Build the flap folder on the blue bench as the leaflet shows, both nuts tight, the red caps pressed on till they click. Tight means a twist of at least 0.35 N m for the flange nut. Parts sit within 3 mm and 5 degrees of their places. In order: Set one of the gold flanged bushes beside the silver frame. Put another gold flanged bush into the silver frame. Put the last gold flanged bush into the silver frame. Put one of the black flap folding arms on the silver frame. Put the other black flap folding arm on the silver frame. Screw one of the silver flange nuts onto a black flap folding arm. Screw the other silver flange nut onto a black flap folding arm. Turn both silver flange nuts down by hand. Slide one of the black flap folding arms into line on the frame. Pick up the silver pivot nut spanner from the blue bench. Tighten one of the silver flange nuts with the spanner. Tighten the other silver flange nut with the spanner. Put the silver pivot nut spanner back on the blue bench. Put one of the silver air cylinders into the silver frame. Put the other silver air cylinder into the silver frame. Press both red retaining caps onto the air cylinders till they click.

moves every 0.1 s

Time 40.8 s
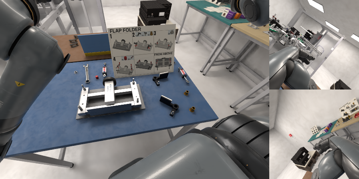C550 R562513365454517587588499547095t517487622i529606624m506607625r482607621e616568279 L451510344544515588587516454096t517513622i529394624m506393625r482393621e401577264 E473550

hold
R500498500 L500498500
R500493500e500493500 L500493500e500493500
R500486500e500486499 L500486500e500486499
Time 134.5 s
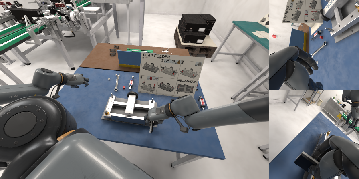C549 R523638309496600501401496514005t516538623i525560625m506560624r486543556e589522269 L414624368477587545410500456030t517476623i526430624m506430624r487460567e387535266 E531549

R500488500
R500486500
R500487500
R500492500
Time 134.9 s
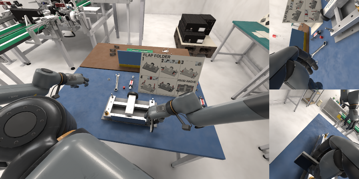C549 R524633309496600501401496514005t516538623i525560625m506560624r486543556e588517268 L414624368478587545410500456030t517476623i526430624m506430624r487460567e387535266 E531549

R500497500
hold
hold
R500506500500499501500
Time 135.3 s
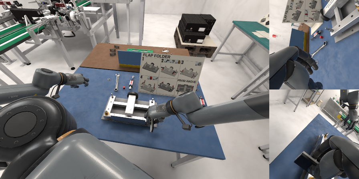C549 R523633309496600501401496514005t516538623i525560625m506560624r486543556e588517267 L414624368478587545410500456030t517476623i526430624m506430624r487460567e387535266 E531549

R500512500
R500514500
R500512500
hold
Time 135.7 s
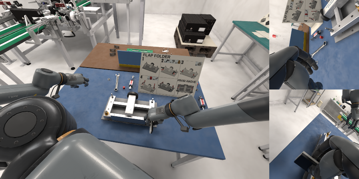C549 R523638309495600500401495513005t516538623i525560625m506560624r486543556e589522269 L414624368477587545410500456030t517476623i526430624m506430624r487460567e387535265 E531549

R500501500
hold
Rt510543473i498474487
R500501500
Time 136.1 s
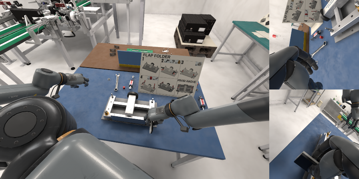C549 R523638309495600501401495513005t517538623i525560625m506560624r486543556e589523269 L414624368478587545410500456030t517476623i526430624m506430624r487460567e387535266 E531549

R501505500
R501508499
R500510499
R500509500
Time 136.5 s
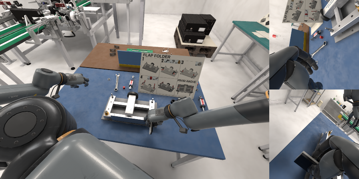C549 R523642309495600501401495513005t517538623i525560625m506560624r486543556e590526270 L414624368478587545410500456030t517476623i526430624m506430624r487460567e387535266 E531549

R500506500
hold
hold
Rt506534482i498480491m500482491
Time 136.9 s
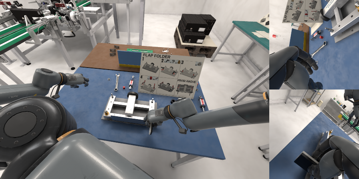C549 R523643309495600501401495513005t517538623i525560625m506560624r486543556e590527270 L414624368478587545410500456030t517476623i526430624m506430624r487460567e387535266 E531549

R501500500499500500500t502513496i499493498m500494498
Rt500499500i500501500m500501500
Rt500499500i500501500
Rt500499500i500502500m500501500
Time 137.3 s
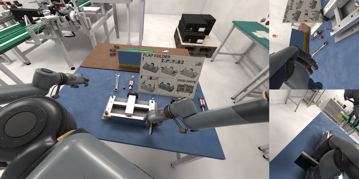C549 R524643309495600500401495513010t517535624i525562625m506562625r486543556e589527271 L414624368478587545410500456030t517476623i526430624m506430624r487460567e387535266 E531549

Rt500499500i500502500m500502500
Rt500494500i500505500m500505500r500499502
Rt500489499i501508499m500510499r500499505
Rt500491500i501505500m500507500r500499505
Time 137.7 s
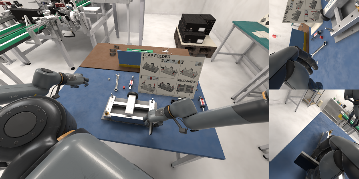C549 R524643309495600500401495513025t517527623i526569624m506570624r487542559e589527271 L414624368478587545410500456030t517476623i526430624m506430624r487460567e387535266 E531549

Rt500495500i500502500m500502500r500499505
R500499499r500499505
R500493500m500498500r500499505
R500486500
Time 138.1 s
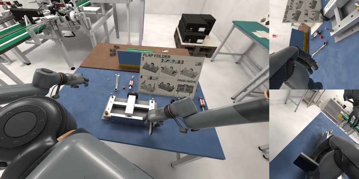C549 R523641309495600500401495513028t517524623i526570625m506569624r487541566e589526270 L414624368477587545410500456030t517476623i526430624m506430624r487460567e387535266 E531549

R500479500
R500475500
R499477500
R499484499
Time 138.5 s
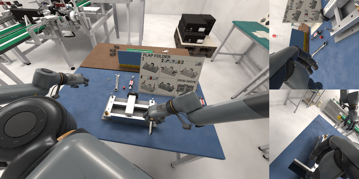C549 R523632309495600500401495513028t517524623i526570625m506569624r487541566e588517268 L414624368478587545410500456030t517476623i526430624m506430624r487460567e387535266 E531549

R500492500
hold
hold
hold
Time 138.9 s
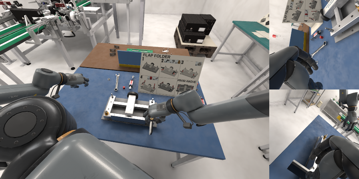C549 R523630309495600500401495513028t517524623i526570625m506569624r487541566e587515267 L414624368478587545410500456030t517476623i526430624m506430624r487460567e387535266 E531549

R509499498502500499500 L509500501500498499500t500502500i500498500m500498500
R520498496504500499500 L520500502499497497500
R532497493507500499500 L533500503498495495500m500498500
R542497491509500498500 L543501505497493494500
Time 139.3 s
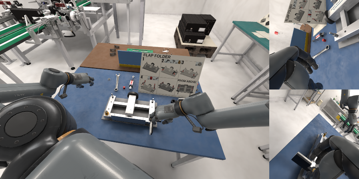C549 R534629307497600508401496513028t517524623i526570625m506569624r487541566e594514262 L424625370480589541413504450033t517478623i526428624m506428624r487460567e388534269 E531549

R548497489509500498500 L550501505497492494500
R551497489510501497500 L552501505497492493500
R551496489510501497500 L552501505497491493500
R550496489510501497500 L551501505497491493500e509498537
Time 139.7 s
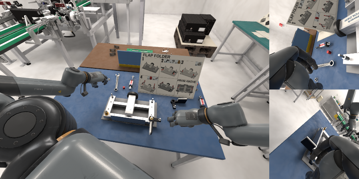C549 R555628303500597523401497514028t517524623i526570625m506569624r487541566e608514244 L447625372484592535421509439034t517478623i526428624m506428624r487460567e389533282 E531549

R551496489510500497500e524507454 L551502505497492493500e513495541
R551497489510500497500e523513450 L551501506498492493500e518493544
R553498489510501497500e519514449 L553501506498491493500e522494545
R551497489510501498500e514515452 L553501504497491492500e524499543
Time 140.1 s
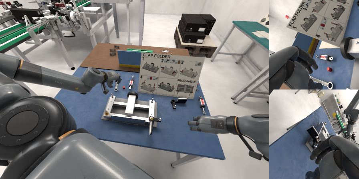C549 R575626300504593537401499514028t517524623i526570625m506569624r487541567e618519222 L466626374489595530430514430034t517478623i526428624m506428624r487460567e396530301 E531549

R547497490509501498500e510517455 L552500504497492493500e524503539
R542497491508501498500e506518460 L551502502497492493500e525509536
R532498493506500498500e503515470 L552502501497492493500e527511534
R521499496504500498500e501509482 L551502501496491493500
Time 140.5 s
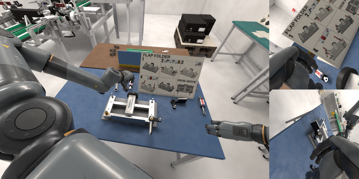C549 R594624296507587549401500514028t517524623i526570625m506569624r487541567e621526205 L493627375498597523443517420034t517478623i526428624m506428624r487460567e408533318 E531549

R510499499e501505491 L552502500496491494500
R503499500 L552501499497491494500
L552501496496491494500
R500500500 L551502495496491494500
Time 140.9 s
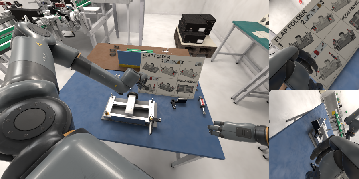C549 R595625296507586550401500515028t517524623i526570625m506569624r487541567e621528203 L513628374503598517455517412034t517478623i526428624m506428624r487460567e424538330 E531549

L551501494496492494500
L551502493496491495500e544510517
L551501491496491495500e546508514
L551501490495491495500e546510510
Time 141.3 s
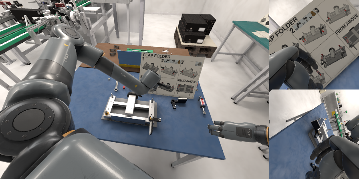C549 R595624296508587550401500515028t517524623i526570625m506569624r487541567e621528203 L538629370510599511470513406034t517478623i526428624m506428624r487460567e443542338 E531549

L551501490495491495500e546511507
L551501490495491495500e545512504
L551501490495491494500e545512500
L550503490495492494500e545514498
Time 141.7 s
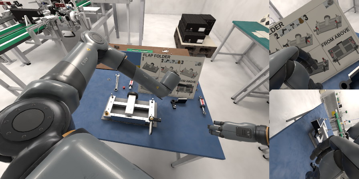C549 R595624296508587550401500515028t517524623i526570625m506569624r487541567e621528203 L558630366516599505483507402034t517478623i526428624m506428624r487460567e463547340 E531549

L548505490496492495500e543515494
L545509490496492495500e541517491
L538517492497493496500
L528524494498495497500
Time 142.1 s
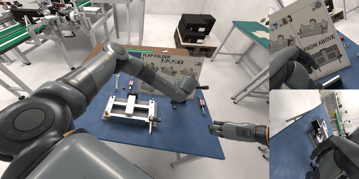C549 R595625296507586550401500515028t517524623i526570625m506569624r487541567e621528203 L579636362523597500495501400034t517478623i526428624m506428624r487460567e480554337 E531549

L515524497499497498500
L505519499
L500511500500500499500
hold
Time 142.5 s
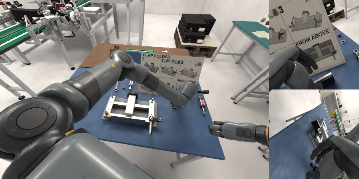C549 R595625296507587550401500515028t517524623i526570625m506569624r487541567e621528203 L582643361524597500497500400034t517478623i526428624m506428624r487460567e486561334 E531549

hold
L500500500
L500501500
L499507500
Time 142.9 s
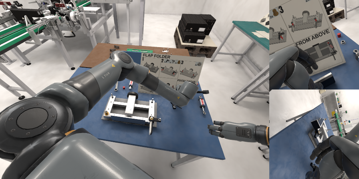C549 R595625296507587550401500515028t517524623i526570625m506569624r487541567e621528203 L582643361524597500497501400034t517478623i526428624m506428624r487460567e485561334 E531549

L499514501
L498520501e505509496
L498523500
L499520500
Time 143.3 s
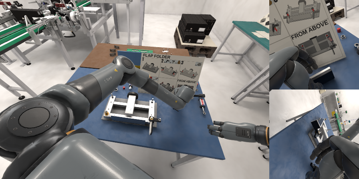C549 R595625296507587550401500515028t517524623i526570625m506569624r487541567e621528203 L582651361524597500497500400034t517478623i526428624m506428624r487460567e487566332 E531549

L499515500
L500507500500499500500
hold
hold
hold
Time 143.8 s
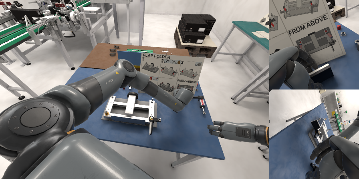C549 R595625296507587550401500515028t517524623i526570625m506569624r487541567e621528203 L582655361524597500498500400034t517478623i526428624m506428624r487460567e488568331 E531549

Lt500495500i500504500m500505500
hold
Li500504500m500505500
Lt500496500i500504500m500505500
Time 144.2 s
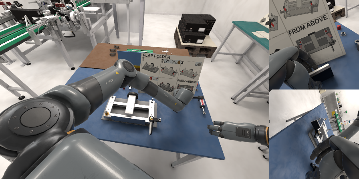C549 R595625296507587550401500515028t517524623i526570625m506569624r487541567e621528203 L582655361524597500498500400024t517473623i525432624m506433625r487460567e488568331 E531549

Li500504500m500505500
Lt500497500i500504500m500505500
Lt500497500i500504500m500505500
Lt500496500i500504500m500505500
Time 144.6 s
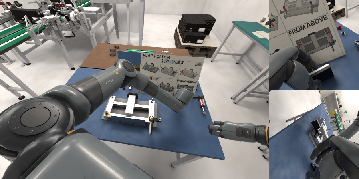C549 R595625296507587550401500515028t517524623i526570625m506569624r487541567e621528203 L582655361524597500498500400015t517469623i525437624m506440625r487460567e488568331 E531549

Lt500496500i500504500m500503500
Lt500496500i500504500m500499500
Lt500501500i500504500
Li500505500
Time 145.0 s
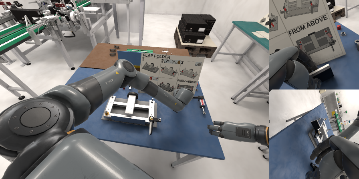C549 R595625296507587550401500515028t517524623i526570625m506569624r487541567e621528203 L582655362524597500498500400012t517468624i525441625m506439625r487460567e488568331 E531549

Lt502482494i499508497m500510496r500500499
Lt505463483i499515493m500518491r500500497
Lt508453472i498522488m500523487
Lr500500497
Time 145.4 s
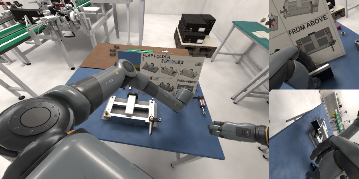C549 R595625296507587550401500515028t517524623i526570625m506569624r487541567e621528203 L582655361524597500498500400006t516465623i524442624m506442624r487460564e488568331 E531549

L500494500t508456473i498523488r500500497
L499484500r500500497
L499471500500501500500i498524488m500523486r500500497e493481509
L498459500e491473511
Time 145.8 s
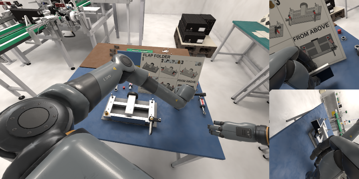C549 R595624296507587550401500515028t517524623i526570625m506569624r487541567e621527203 L581646361524597500497500400006t516464623i525442624m506442624r487460560e486564333 E531549

L495452498501504501500t508457474r500499497e486469511
L490449495501508502500e480467512
L485461493501512502500e475472511
L480481490501516502500r500499499e472481509
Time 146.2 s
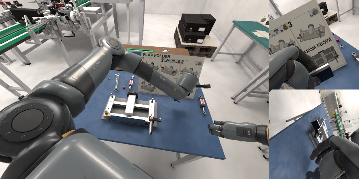C549 R595624296507587550401500515028t517524623i526570625m506569624r487541567e621528203 L576627359522598499483502401006t516464623i525442624m506442624r487459557e477551338 E531549

L477493489501519502500
L475499489500519503500
L472500489500519503500
L466499487500519502500
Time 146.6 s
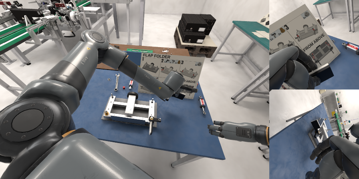C549 R595625296507587550401500515028t517524623i526570625m506569624r487541567e621528203 L566628354518598495459502409006t516464623i525442624m506442624r487458557e463546340 E531549

L459499485500519501500e455488499
L452500484499519501500e451486495
L448500484499519501500e448485491
L447500485499518501500
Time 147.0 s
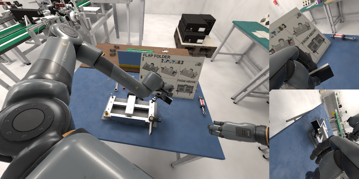C549 R595625296507587550401500515028t517524623i526570625m506569624r487541567e621528203 L544628347513599490433502426006t516464623i525442624m506442624r487458557e442541338 E531549

L447500485499517501500
L447500485499517501500
L447500485499517501500
L447500485498517501500
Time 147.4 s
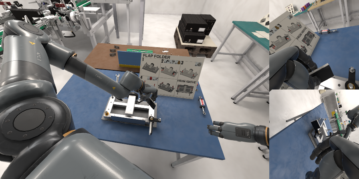C549 R595625296507587550401500515028t517524623i526570625m506569624r487541567e621528203 L521628340509599487416500446006t516464623i525442624m506442624r487458557e421536328 E531549

L449500486498516501500
L454500488498514500500
L459500489499513500500e476487471
L463500490499512501500e478493472
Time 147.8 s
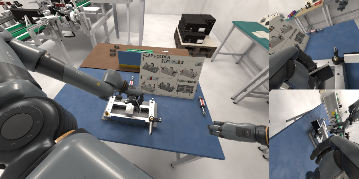C549 R595625296507587550401500515028t517524623i526570625m506569624r487541567e621528203 L501627335506599484407500464006t516464623i525442624m506442624r487458557e407528315 E531549

L466501490498511501500e479500473
L467501489498511501500e480504473
L462500488498513501500e479505469
L454499487498515500500e480504465
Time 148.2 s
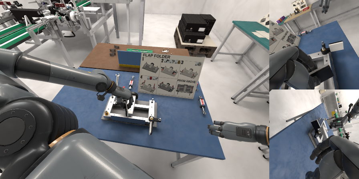C549 R595625296507587550401500515028t517524623i526570625m506569624r487541567e621528203 L485628330503598481402499481006t516464623i525442624m506442624r487458557e397530302 E531549

L449500485497516500500e484501467
L447500484497517500500e487500468
L450501486497516500500e490502472
L453505487497515500500e494502480
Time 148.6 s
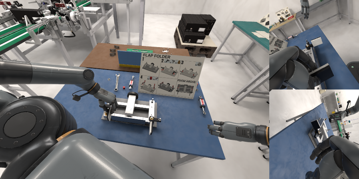C549 R595624296507587550401500515028t517524623i526570625m506569624r487541567e621528203 L463628324499598479400500505006t516464623i525442624m506442624r487458557e391530287 E531549

L464508490498512501500e499498493
L478511494498507501500e503496506
L489510498498504501500e503497509
L496505500e501500505
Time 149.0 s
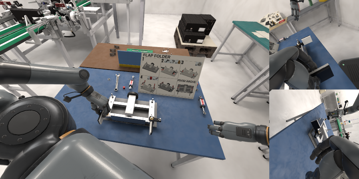C549 R595624296507587550401500515028t517524623i526570625m506569624r487541567e621528203 L455632321497597477401500515006t516464623i525442624m506442624r487458557e391529287 E531549

hold
hold
hold
L499502499501499499500
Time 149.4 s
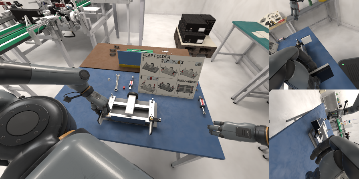C549 R595625296507587550401500515028t517524623i526570625m506569624r487541567e621528203 L454633321496597477401500515006t516464623i525442624m506442624r487458557e391530287 E531549

L499505499501499497500
L499509500
L499511500
L500511500
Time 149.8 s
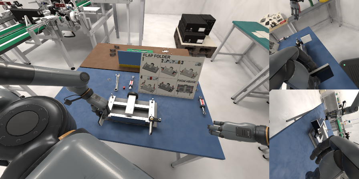C549 R595625296507587550401500515028t517524623i526570625m506569624r487541567e621528203 L454637321499597477401502514006t516464623i525442624m506442624r487458557e391530289 E531549

L500508500e505497511
L500504500
hold
Lt509458475m500524486r500499499
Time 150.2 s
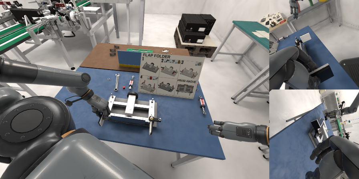C549 R595624296507587550401500515028t517524623i526570625m506569624r487541567e621528203 L454638321499597477401502514006t516464623i525442624m506442624r487458557e392529292 E531549

hold
L500501499
L500504499
L499508500
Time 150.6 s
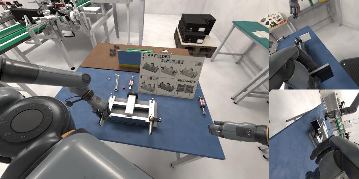C549 R595624296507587550401500515028t517524623i526570625m506569624r487541567e621528203 L454640321499597478401502514006t517464623i525442624m506442624r486457556e393529293 E531549

L499510500
L499510500
hold
L500502499
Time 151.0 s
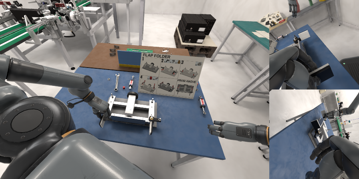C549 R595624296507587550401500515028t517524623i526570625m506569624r487541567e621528203 L454643321499597477401503514006t517464623i525442624m506442624r486457556e394529297 E531549

L500500499
hold
Lt506466483i498519491m500519489
Lt502488496i499507498m500507497
Lt500501500i500499500m500499500
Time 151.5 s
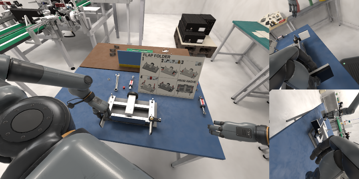C549 R595624296507587550401500515028t517524623i526570625m506569624r487541567e621528203 L454643321499597477401502514007t517465623i525442624m506442624r486457556e394529297 E531549

Lt500501500i500499500m500499500
Lt500501500i500498500m500498500
Lt500501500i500498500m500498500
Lt501505500i501494500m500495500r500501502
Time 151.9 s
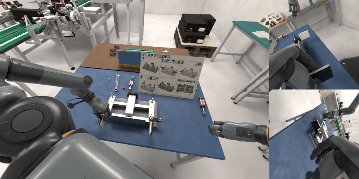C549 R595624296507587550401500515028t517524623i526570625m506569624r487541567e621528203 L454643321499597477401502514012t516468623i525439625m506439625r486457556e394529297 E531549

Lt501509500i501491500m500492500r500501505
Lt500507500i501494500r500501505
Lr500501505
L500499500r500501505
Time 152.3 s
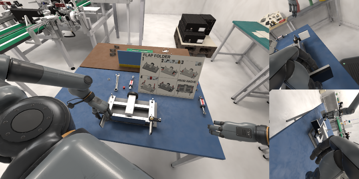C549 R595624296507587550401500515028t517524623i526570625m506569624r487541567e621528203 L454643321499597477401502514028t517476623i525431625m506431625r487458562e394529297 E531549

L500493500r500501505
L500486500e496496488
L500479500
L500475499
